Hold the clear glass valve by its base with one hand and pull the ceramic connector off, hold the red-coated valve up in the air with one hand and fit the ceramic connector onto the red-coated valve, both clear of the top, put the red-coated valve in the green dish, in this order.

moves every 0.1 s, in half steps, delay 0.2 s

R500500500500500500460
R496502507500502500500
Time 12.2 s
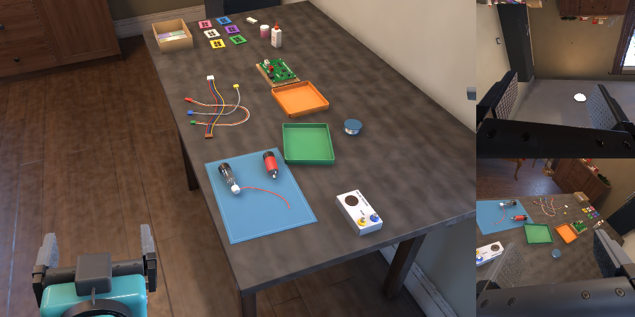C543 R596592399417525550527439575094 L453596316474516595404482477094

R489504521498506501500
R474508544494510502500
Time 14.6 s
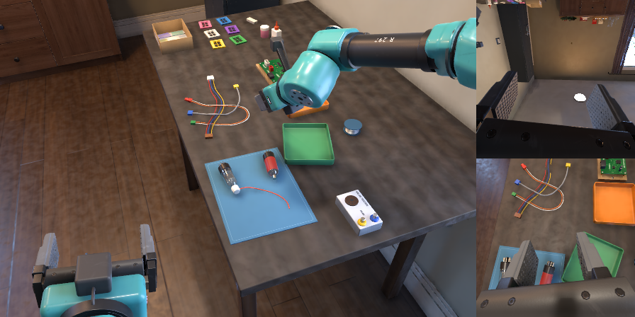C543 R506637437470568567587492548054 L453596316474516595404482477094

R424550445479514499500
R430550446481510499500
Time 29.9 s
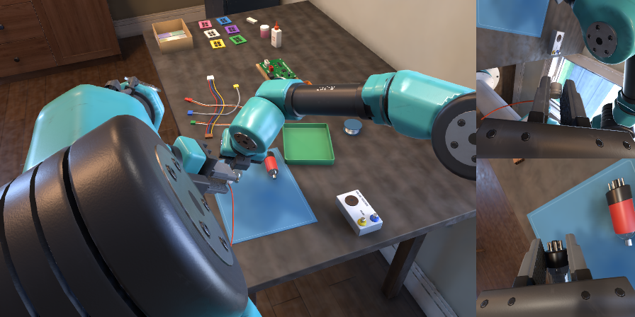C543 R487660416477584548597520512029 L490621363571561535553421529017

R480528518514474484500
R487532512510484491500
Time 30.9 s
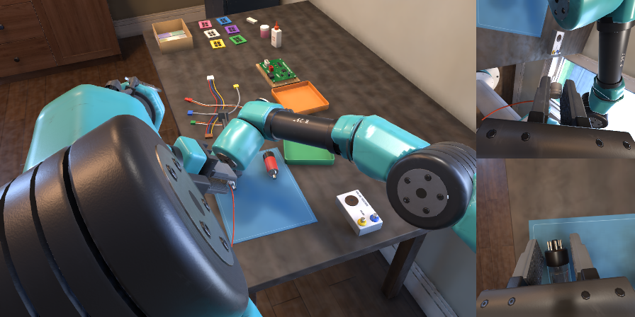C543 R480673422478581554593501537047 L490621363571561535553421529017

hold
hold
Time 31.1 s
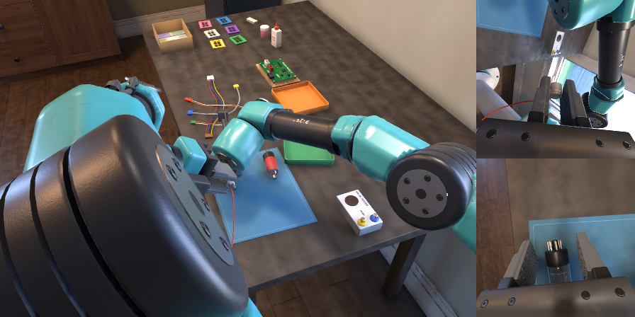C543 R480673422478581554593501537054 L490621363571561535553421529017

hold
R501492498
R501482498
R503466497
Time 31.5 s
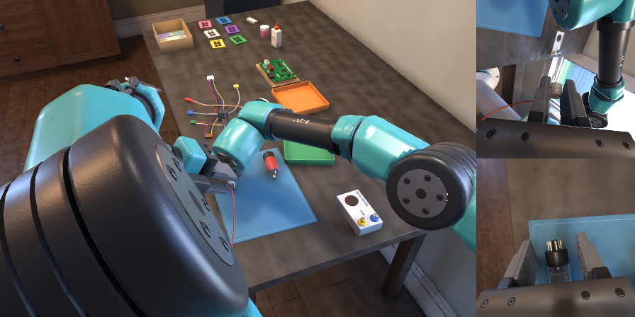C543 R480673422478581554593501537054 L490621363571561535553421529017

R509456496498502499500
R528456495498506499500
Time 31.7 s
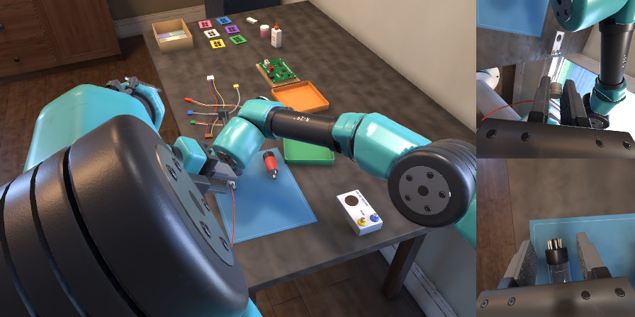C543 R481670421478581554593500537054 L490621363571561535553421529017

R548470496496512499500
R574484499493516498500
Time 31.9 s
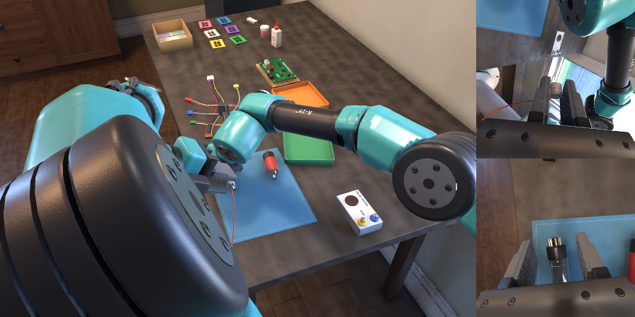C543 R481666421479582553593500537054 L490621363571561535553421529017

R589496500491520498500
R593504501491522498500
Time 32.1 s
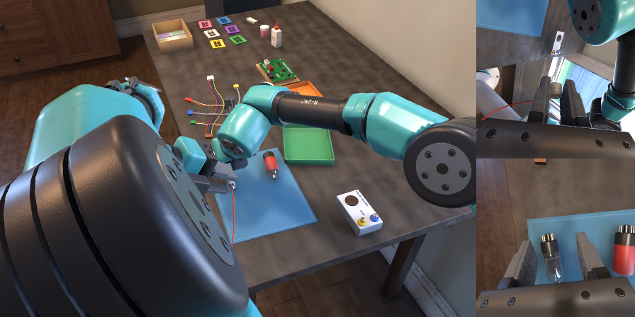C543 R488662420482583553595501531054 L490621363572561535553421529017

R587506500493520496500
R566504501495516495500
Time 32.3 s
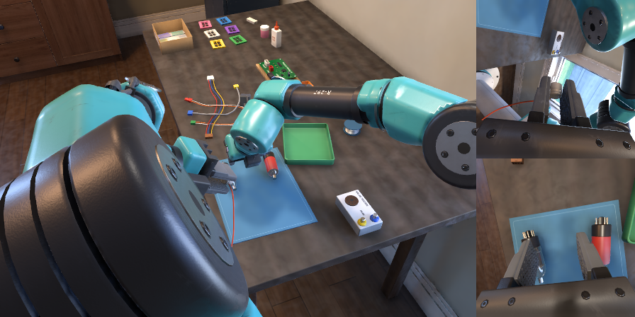C543 R496662420485584552597501526054 L490621363572561535553421529017

R542502502496510499500
R521502501
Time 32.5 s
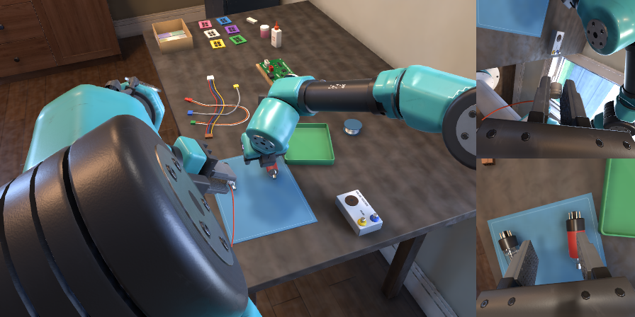C543 R507663420491586551599500517054 L490621363571561535553421529017

R506500500499502498500
hold
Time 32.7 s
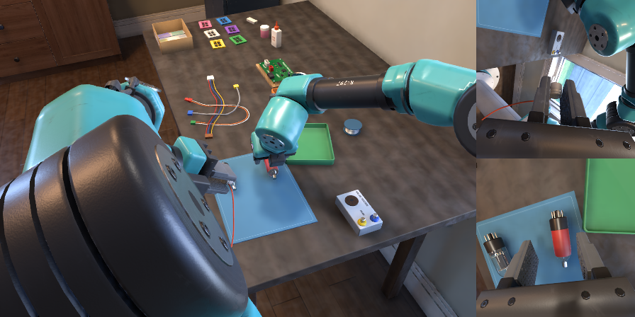C543 R511663420493586550599500514054 L490621363571561535553421529017

hold
R500506500
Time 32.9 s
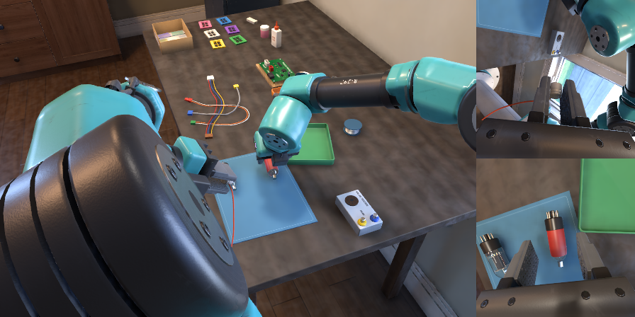C543 R511663420493586550599500514054 L490621363571561535553421529017

R498514501
R499522504
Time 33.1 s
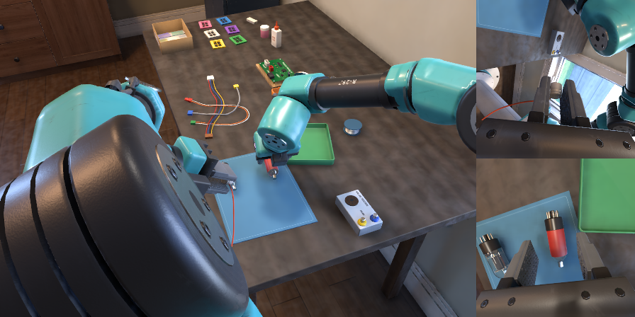C543 R511663420494586550599499514054 L490621363571561535553421529017

R500530506501500502500
R500536506
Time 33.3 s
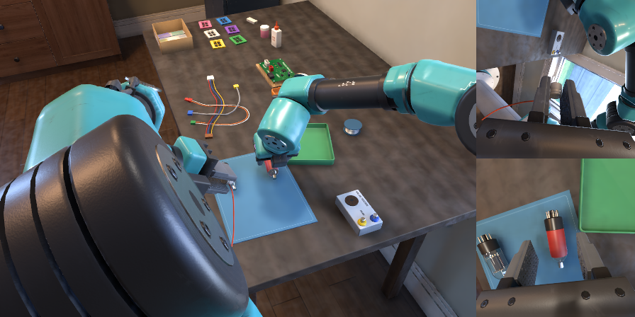C543 R511665421494587550599499514054 L490621363571561535553421529017

R497534505
R499524504
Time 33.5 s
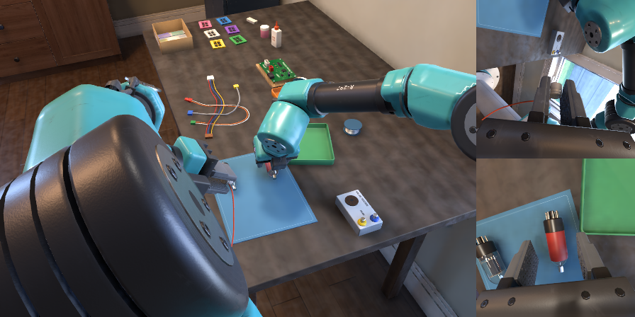C543 R511669421493586550599500514054 L490621363571561535553421529017

R501516502
R501508502
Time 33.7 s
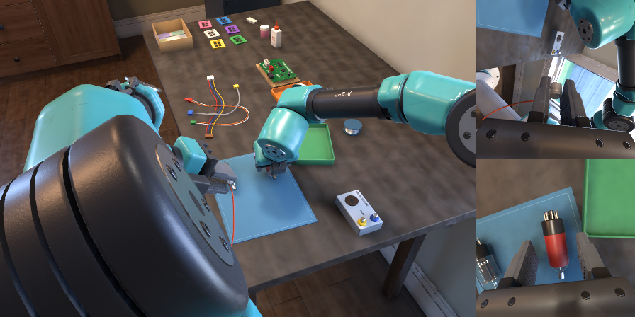C543 R510671422493586550599500514054 L490621363571561535553421529017

hold
hold
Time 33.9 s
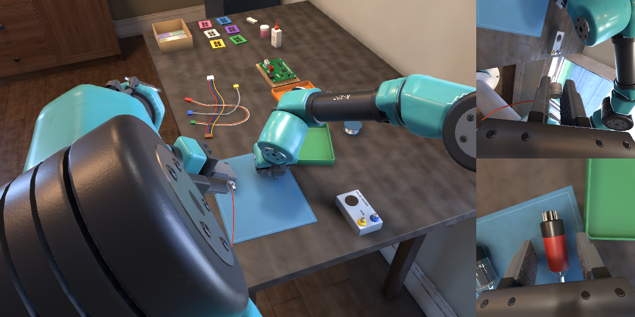C543 R511673422493586550599500514054 L490621363571561535553421529017

R500500500500500500460
R500500500500500500460
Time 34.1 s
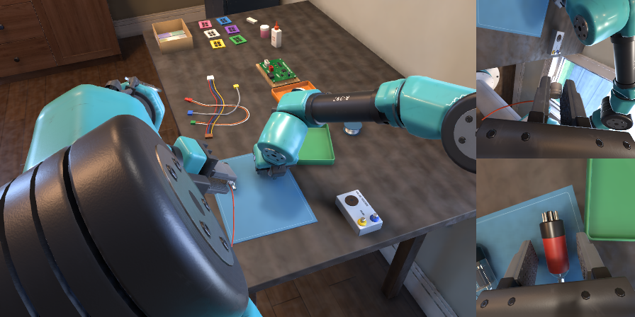C543 R510673422493586550599500514054 L490621363571561535553421529017

R500500500500500500460
R500500500500500500460
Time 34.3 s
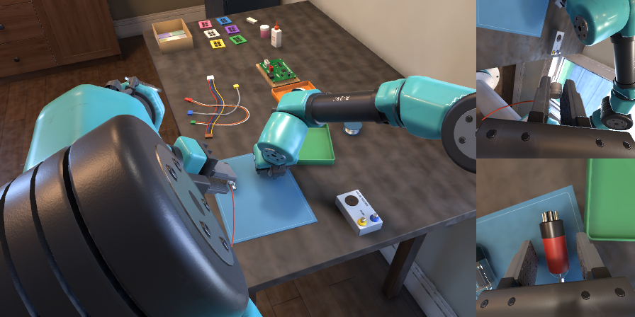C543 R510673422493586550599500514045 L490621363571561535553421529017

hold
hold
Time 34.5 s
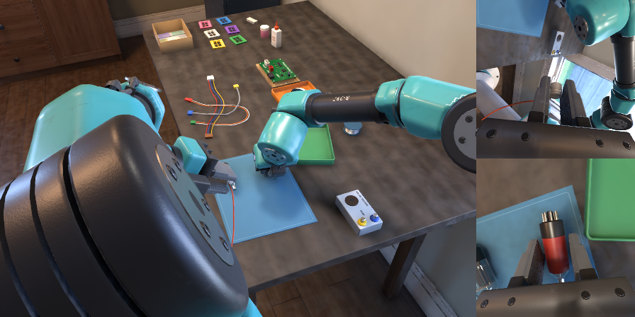C543 R510673422493586550599500514028 L490621363571561535553421529017

hold
hold
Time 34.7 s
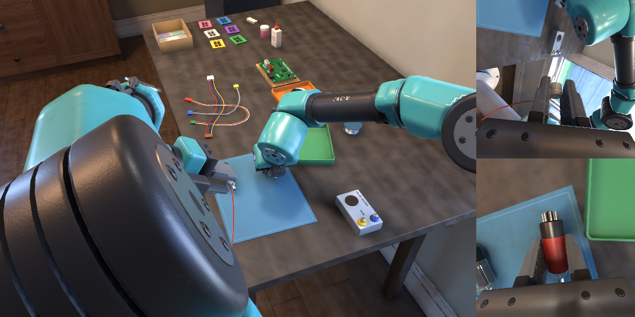C543 R510673422493586550599500514027 L490621363571561535553421529017

R499488498
R499476496498502501500
R497462490496508507500
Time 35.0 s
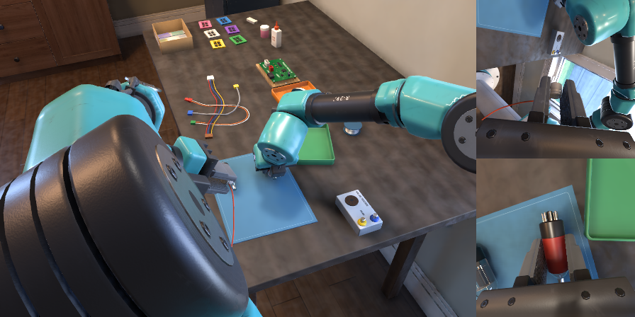C543 R510673422493586550599500514027 L490621363571561535553421529017

R497454480493516514500
R494448469490530523500
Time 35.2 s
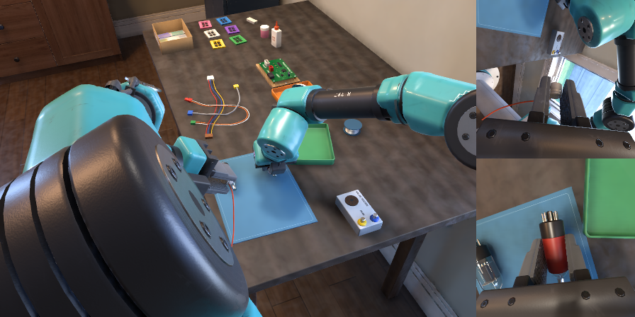C543 R510669421492587549599502511027 L490621363571561535553421529017

R489450459484540533500 L501500502
R488452455481546540500 L501500510
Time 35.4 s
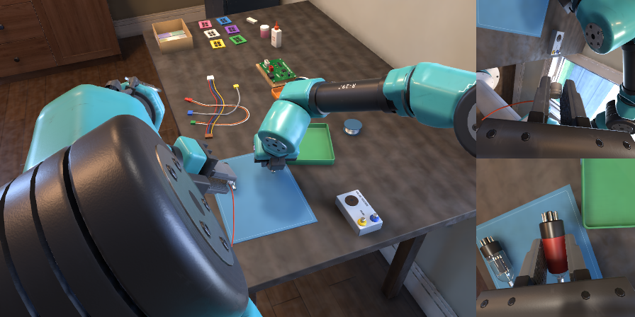C543 R510663418490588547599511501027 L490621363572561535553421529017

R488454454480548540500 L503502520501500502500
R485454452480548540500 L505504536503498503500
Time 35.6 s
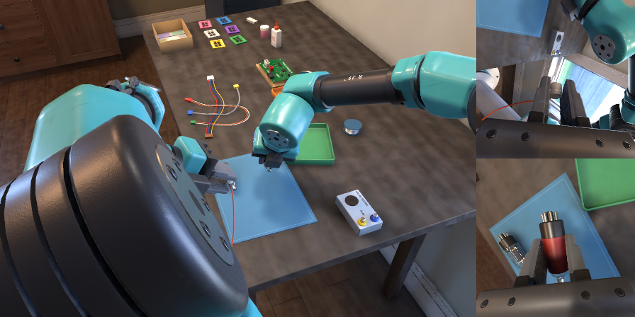C543 R508658413485589543595525483027 L490621364572561535553421529017

R486454454480548542500 L507506552507498502500
R486454454480548542500 L509510560507498502500
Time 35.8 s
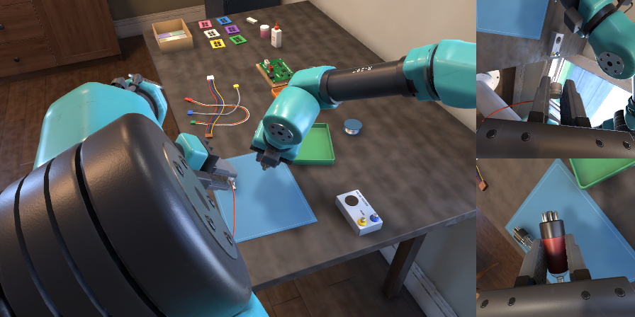C543 R507653408479589540586536464027 L491622368571561535554421529017

R486454456480548540500 L513514559505498503500
R486454456481546538500 L517516549505498503500
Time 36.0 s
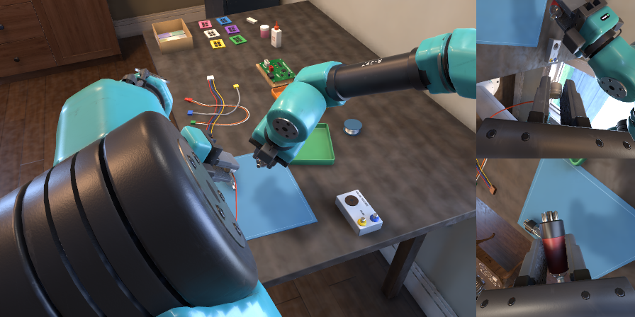C543 R506649404474589538575544451027 L491622373570561537554421527017

R487458460483542538500 L518520539
R490468470487530528500 L515518527
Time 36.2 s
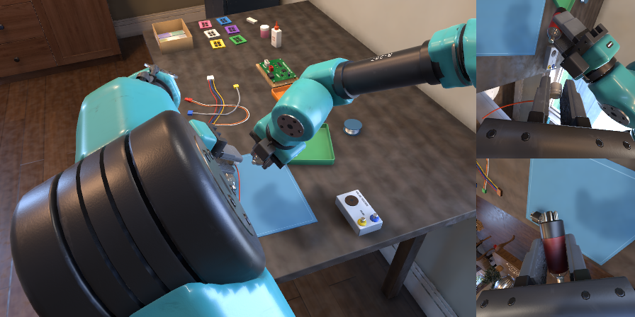C543 R504643398466586537553550432027 L493624380569561538555421526017

R495480481490520519500 L514516521
R497492490494510510500 L512510513
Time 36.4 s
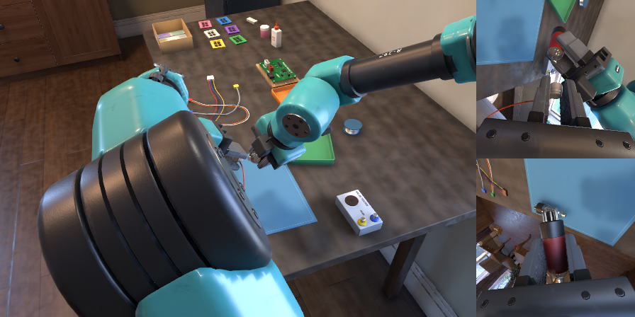C543 R503639395461584537539552424027 L495627383569561539555421526017

R499498498 L508506506
L503504503
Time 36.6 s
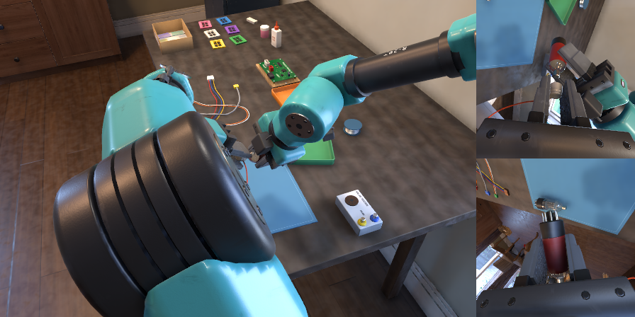C543 R502638394459583537533552421027 L496628384569561539555421526017

hold
hold
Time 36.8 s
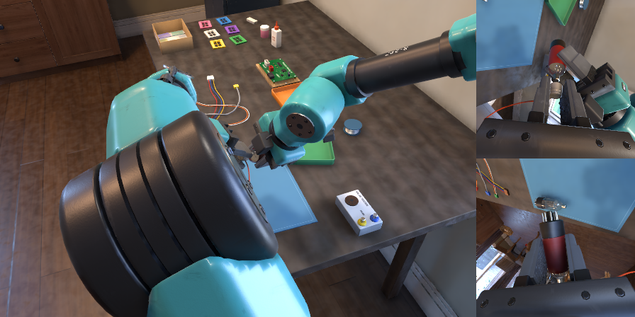C543 R502638394459583537533551421027 L497628385569561539555421526017

hold
hold
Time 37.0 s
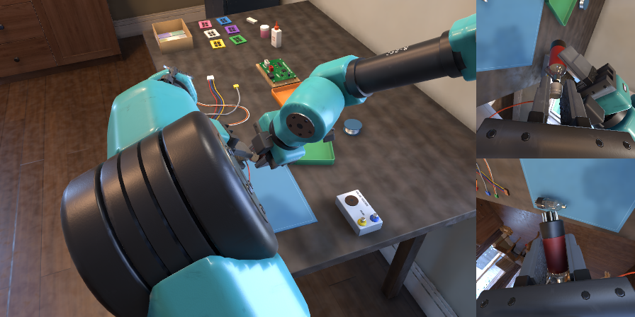C543 R502638394459583537533551421027 L497628385569561539555421526017

hold
L501500502
L503500503
L503504505
L506506507
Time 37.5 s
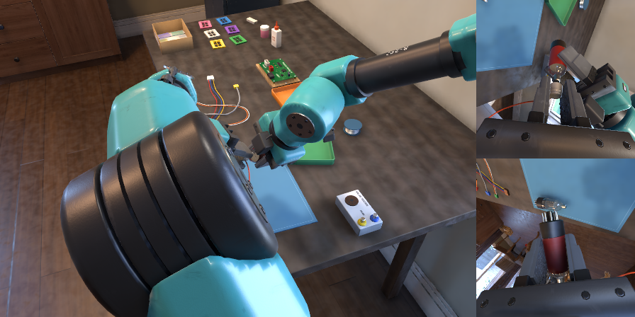C543 R502638394459583537533551421027 L497628385569561539555421526017

L506506509
L506506509
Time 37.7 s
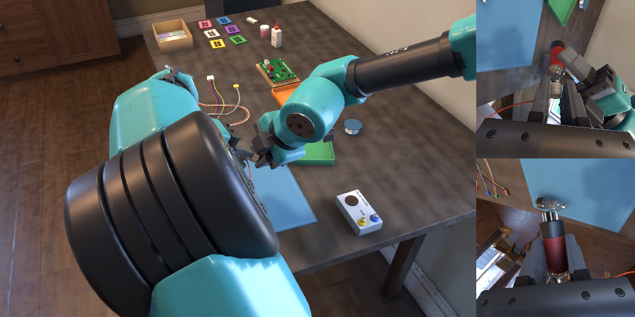C543 R502638394459583537533552421027 L497629385569561539555421526017

L506508509
L509508510
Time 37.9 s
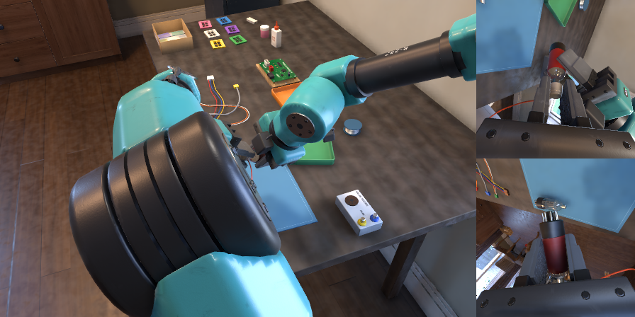C543 R503638394459583537533551421027 L498629386569561539555421526017

L511510510
L511512512
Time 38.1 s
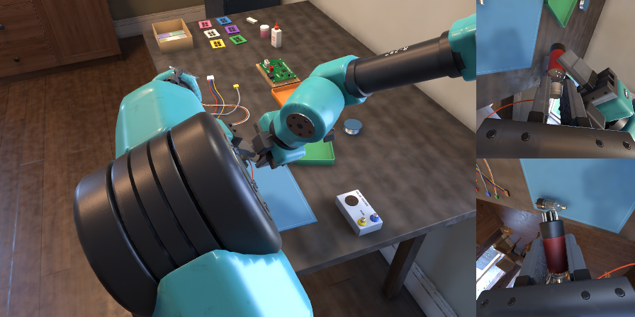C543 R503639394459583537533551421027 L498630387569561539555421526017

L511512512
L511510510502500499500
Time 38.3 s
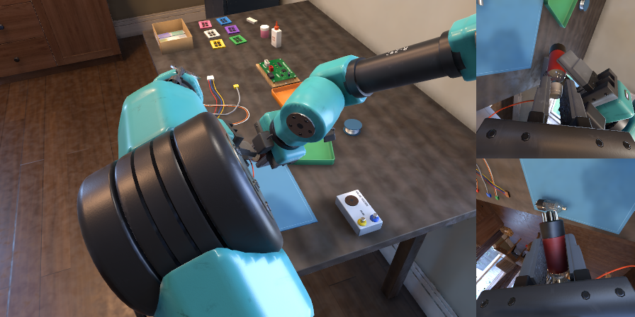C543 R503639394460584537533551421027 L499630388569561539556421526017

L507504504
L504502501500500500500
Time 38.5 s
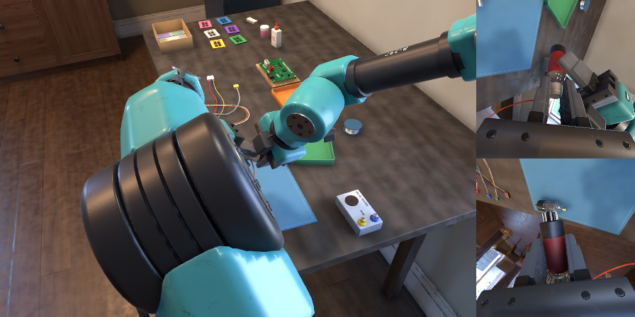C543 R503639395460584537533551421027 L500631388569561539556421526017

L499498498
L497496497
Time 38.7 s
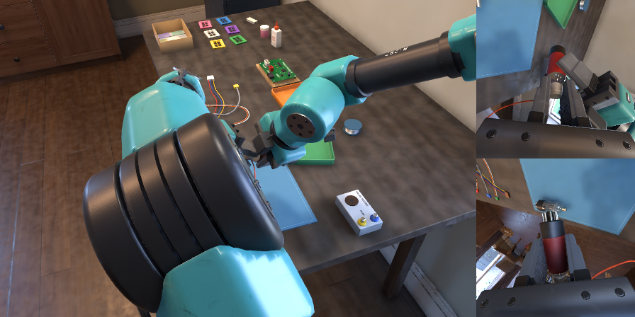C543 R503639394460583537533551421027 L500631388569561539556421525017

L497496495
L497496495
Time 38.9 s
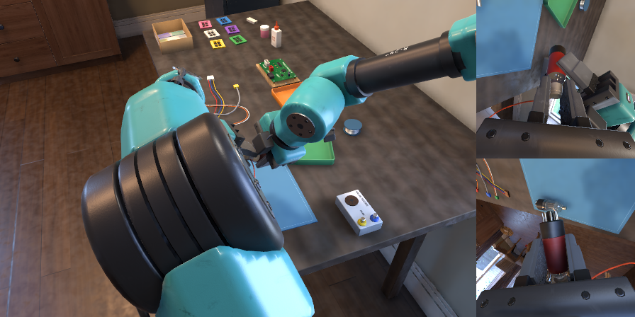C543 R503639394459583537533551421027 L499631388569561539556421525017

hold
hold
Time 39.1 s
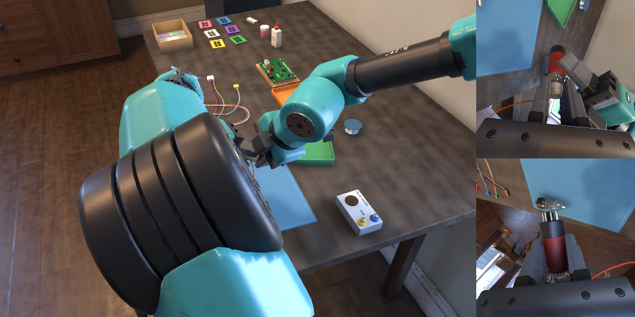C543 R502638394459583537533552421027 L499630387569561539556421525017

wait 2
L500500500500500500510
L500500500500500500507
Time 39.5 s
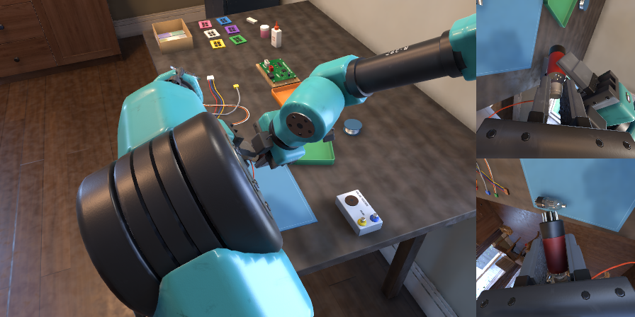C543 R502638393459583537533552421027 L499630387569561539556421525017

hold
hold
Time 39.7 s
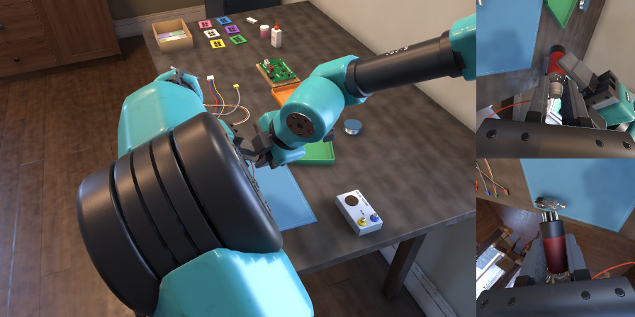C543 R502638394459583537533552421027 L499630387569561539556421525025

hold
hold
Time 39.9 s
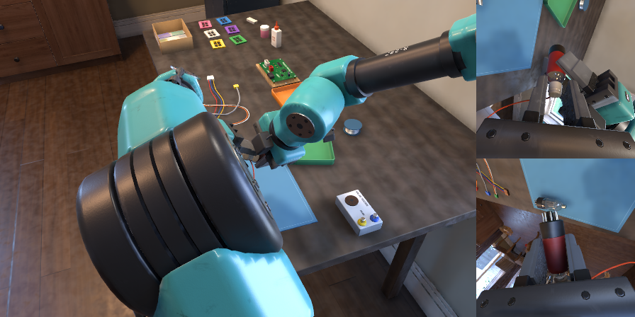C543 R502638394459583537533551421027 L499630387569561539556421525024

L495496495
L489490488
L482480480
R502500501501500498500 L479474475
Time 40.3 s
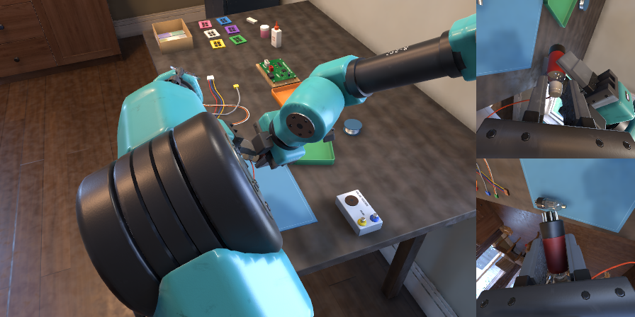C543 R502638394459583537533551421027 L498629386569561539556421525024

R509504512502496493500 L479478476
R517510527503490487500 L486486485
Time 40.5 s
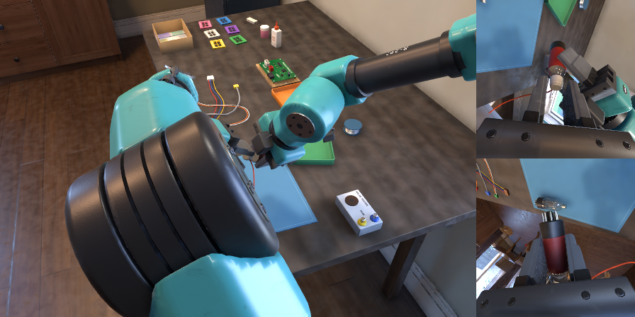C543 R502638394459583537533551421027 L497628385569561539556421525024

R533520549506482474500 L494492493
R547528568509476463500
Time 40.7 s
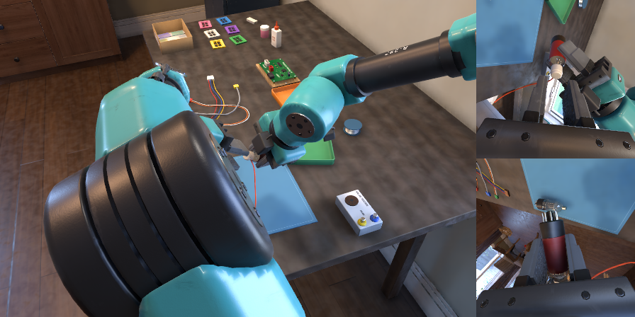C543 R504639396461584537537551422027 L494625382569561539556421525024

R557532582512472458500
R560530586511470456500
